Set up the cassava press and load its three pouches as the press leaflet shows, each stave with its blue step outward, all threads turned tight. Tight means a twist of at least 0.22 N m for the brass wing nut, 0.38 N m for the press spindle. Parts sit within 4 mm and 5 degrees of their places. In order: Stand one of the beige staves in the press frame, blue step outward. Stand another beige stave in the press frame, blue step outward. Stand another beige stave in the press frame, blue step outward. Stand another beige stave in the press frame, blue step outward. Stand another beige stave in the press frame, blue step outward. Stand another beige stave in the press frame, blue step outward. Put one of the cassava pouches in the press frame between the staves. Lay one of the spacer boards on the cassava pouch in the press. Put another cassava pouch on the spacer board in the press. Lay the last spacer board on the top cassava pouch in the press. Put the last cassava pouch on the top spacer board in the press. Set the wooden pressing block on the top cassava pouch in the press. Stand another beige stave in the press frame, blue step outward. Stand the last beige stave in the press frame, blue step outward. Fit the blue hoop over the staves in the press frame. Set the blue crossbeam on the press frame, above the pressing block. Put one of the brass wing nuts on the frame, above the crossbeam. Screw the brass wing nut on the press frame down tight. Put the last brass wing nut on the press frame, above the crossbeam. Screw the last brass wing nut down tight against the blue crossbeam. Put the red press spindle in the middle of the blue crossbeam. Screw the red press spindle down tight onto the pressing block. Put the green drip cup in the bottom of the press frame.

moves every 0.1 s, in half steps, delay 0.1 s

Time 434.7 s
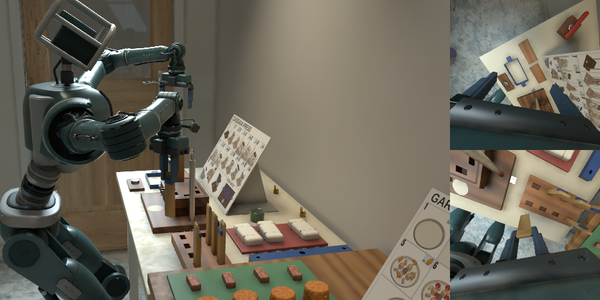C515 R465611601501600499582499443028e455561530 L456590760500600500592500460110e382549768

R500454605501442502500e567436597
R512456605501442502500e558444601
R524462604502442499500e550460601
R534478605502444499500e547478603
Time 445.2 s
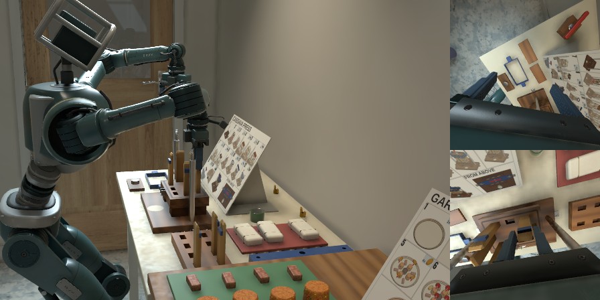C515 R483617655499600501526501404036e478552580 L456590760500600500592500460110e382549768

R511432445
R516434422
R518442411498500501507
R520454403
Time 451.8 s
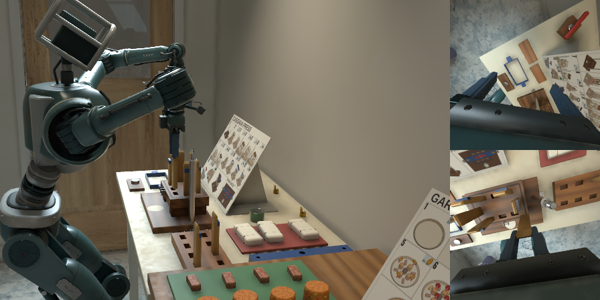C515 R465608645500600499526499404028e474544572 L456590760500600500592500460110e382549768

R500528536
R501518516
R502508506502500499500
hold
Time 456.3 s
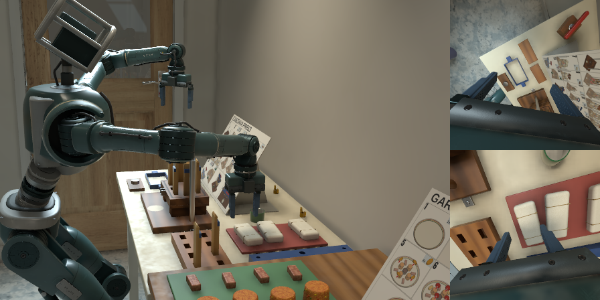C515 R521646610500600500597500526061e475577552 L456590760500600500592500460110e382550768

R507512496
hold
hold
hold
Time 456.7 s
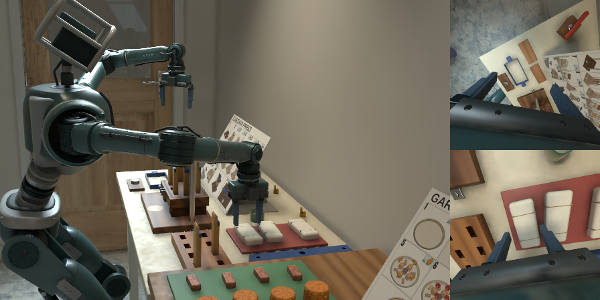C515 R523650608500600500595500531061e475578552 L456590760500600500592500460110e383550768

R503512501
R504528499500502500500
R504540499
R502540499
R500532500
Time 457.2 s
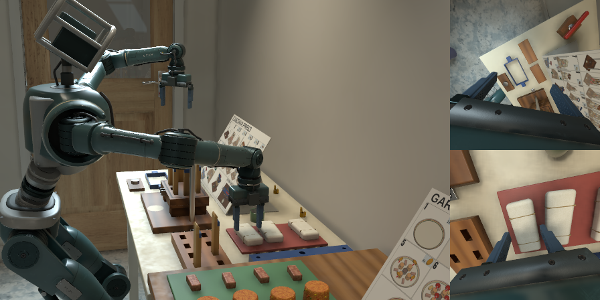C515 R524656608500600500595500530061e476581554 L456590760500600500592500460110e383550768

R500524500500500500484
R500514500
hold
hold
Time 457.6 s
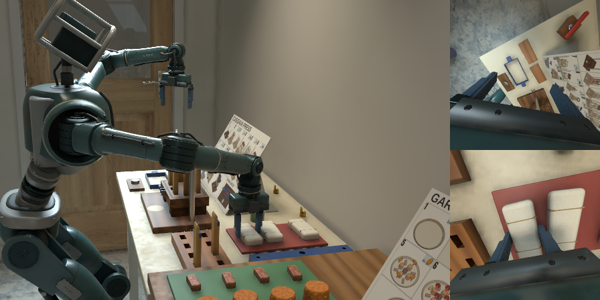C515 R524659608500600500595500530051e476583554 L456590760500600500592500460110e383550768

hold
R500482500
R498458504500500500492
R491432526
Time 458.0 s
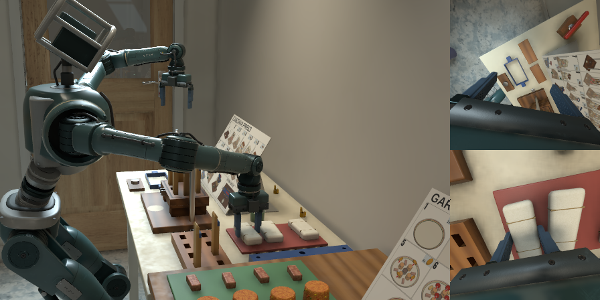C515 R524656608500600500595500530050e476581554 L456590760500600500592500460110e383550768

R477422549
R469420569498502501500
R462426573
R458428574500502500500e511464534
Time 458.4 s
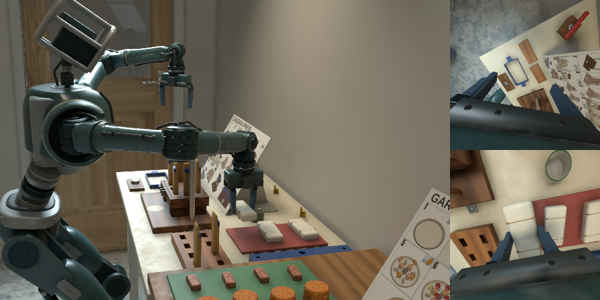C515 R518640621500600500596500529050e478575558 L456590760500600500592500460110e383550768

R457428572e509462535
R454428569e508458541
R450428569500502500500
R447430564
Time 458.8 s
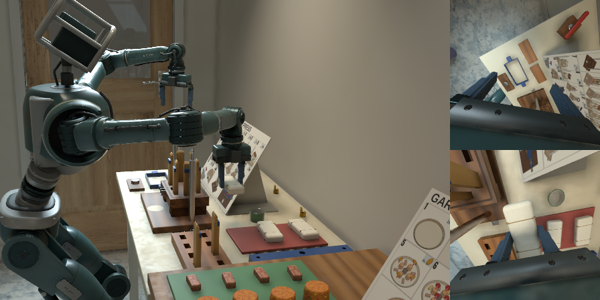C515 R509627634500600500596500529050e479568564 L456591760500600500592500460110e383550768

R442430565
R437436564501502502500
R429448564
R422462564500502500500
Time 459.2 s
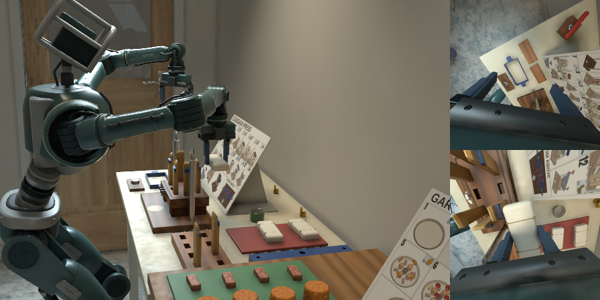C515 R496613647500600500596500527050e480561573 L456590760500600500592500460110e383550767

R417476563
R413488558500502500500
R417496548e495478547
R437498535
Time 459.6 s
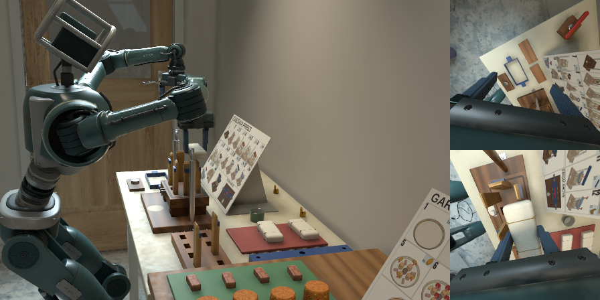C515 R477609661501600500597499526050e479555586 L456590760500600500592500460110e383550767

R457500522
R479498512
hold
hold
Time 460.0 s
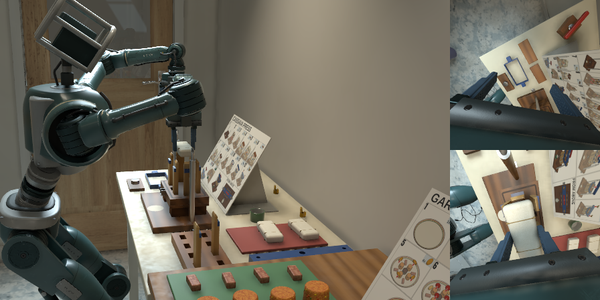C515 R471608664500600500597500526050e479554590 L456590760500600500592500460110e383550768

R502500499
hold
hold
R501500497
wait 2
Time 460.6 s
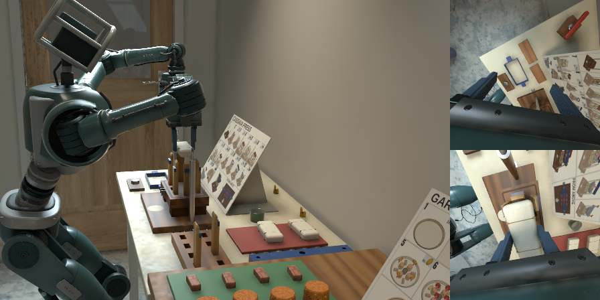C515 R471609664500600500597500526050e479554589 L456590760500600500592500460110e383550768

hold
R500510500503500501500
R501520497506500501500
R501526497506500501500
R499528498
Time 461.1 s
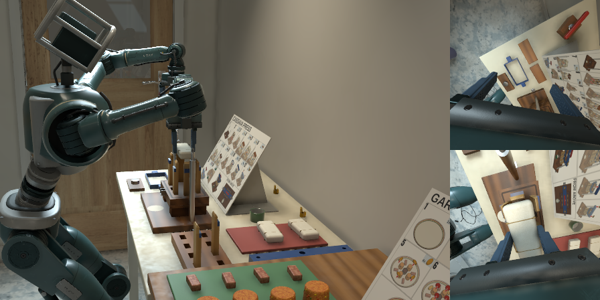C515 R471611663500600502597499526050e479556587 L456590760500600500592500460110e383550768

R500536500
R500548500
R499558498
R497560499
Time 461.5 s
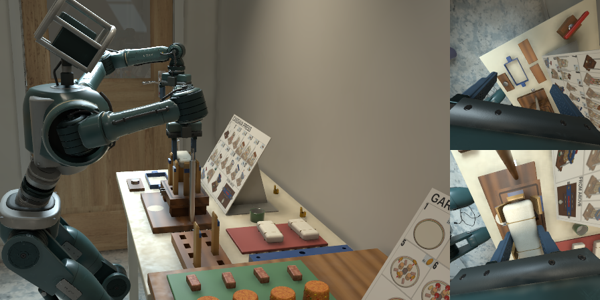C515 R472619663500600503597499526050e480559588 L456590760500600500592500460110e382550768

R499560498
R500558500
R500554500
R498548501
